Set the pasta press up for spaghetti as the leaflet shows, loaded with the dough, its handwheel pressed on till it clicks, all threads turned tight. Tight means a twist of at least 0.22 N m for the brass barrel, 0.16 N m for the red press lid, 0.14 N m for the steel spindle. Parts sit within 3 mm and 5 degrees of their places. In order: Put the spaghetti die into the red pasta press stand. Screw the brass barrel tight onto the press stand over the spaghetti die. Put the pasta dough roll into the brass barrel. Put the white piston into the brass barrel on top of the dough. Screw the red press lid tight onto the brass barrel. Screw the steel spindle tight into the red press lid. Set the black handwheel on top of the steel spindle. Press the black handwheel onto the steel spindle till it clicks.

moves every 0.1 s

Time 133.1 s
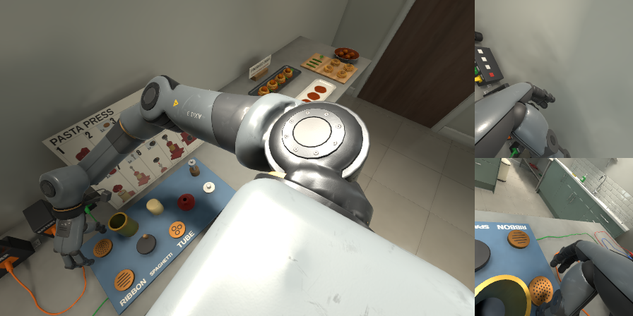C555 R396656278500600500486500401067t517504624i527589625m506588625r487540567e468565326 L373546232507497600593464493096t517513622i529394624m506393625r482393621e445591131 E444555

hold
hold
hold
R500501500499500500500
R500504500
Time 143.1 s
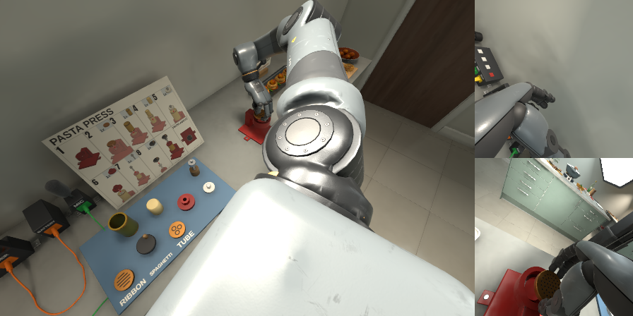C555 R526638401501600499556499417046t516512623i526576624m506574624r487542557e536544354 L373546232507497600593464493096t517513622i529394623m506393625r482393621e445591131 E444555

R503501501
R504502501501500501500
R504503501
R504504501
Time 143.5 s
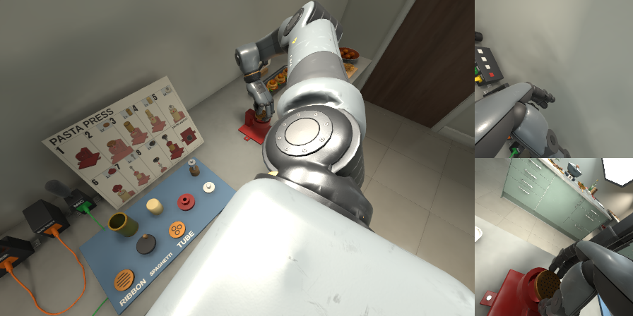C555 R527639402500600500556500417046t516512623i526576624m506574624r487542557e537545354 L373546232507497600593464493096t517513622i529394623m506393625r482393621e445591131 E444555

R503504501
R502504501
R501504501
R500504500
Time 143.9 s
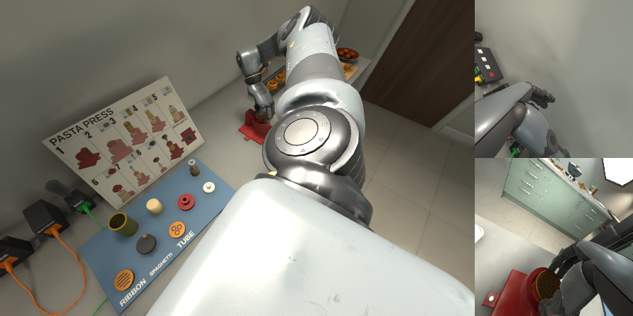C555 R528641402500600500556500417046t516512623i526576624m506574624r487542557e536547354 L373546232507497600593464493096t517513622i529394623m506393625r482393621e445591131 E444555

R500504500
R500505500
R500505500
R500499500m500491498r500501499
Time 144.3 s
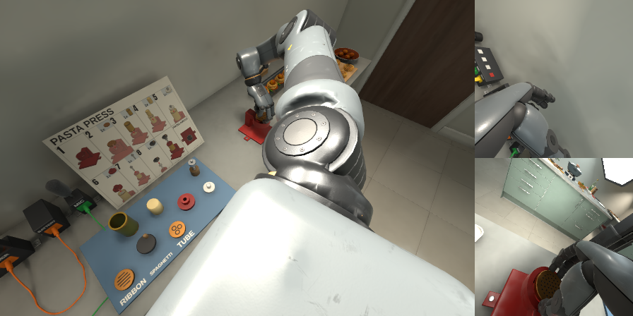C555 R528642403500600500556500417046t516512623i526576624m506574624r487542557e535548355 L373546232507497600593464493096t517513622i529394624m506393625r482393621e445591132 E444555

hold
hold
hold
hold
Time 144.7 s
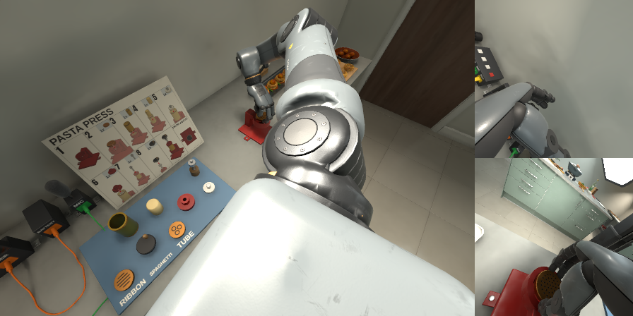C555 R528642403500600500556500417046t516512623i526576624m506574624r486543556e536547354 L373546232507497600593464493096t517513622i529394623m506393625r482393621e445591131 E444555

hold
R500500500t501510500i500496500m500495499
Rt500501500i500499500m500499500
Rt500499500i500501500m500501500
